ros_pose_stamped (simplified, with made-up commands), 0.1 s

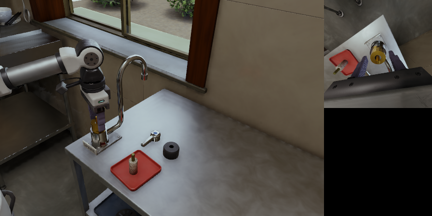R 606 257 97, -1 0 -100, 19 98 0, 61. Base. Camera 306 -305 584, 60 56 -57, 71 -70 5
pose: {position: {x: 0.6063, y: 0.2566, z: 0.0974}, orientation: {x: -0.096, y: -0.995, z: 0.000, w: 0.004}}
gripper: {position: 0.0607}
base: {forward: 0.0000, left: 0.0000, turn_left: 0.000}

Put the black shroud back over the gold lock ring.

pose: {position: {x: 0.6085, y: 0.2543, z: 0.1274}, orientation: {x: -0.091, y: -0.996, z: 0.001, w: 0.003}}
base: {forward: 0.0000, left: -0.0001, turn_left: 0.000}
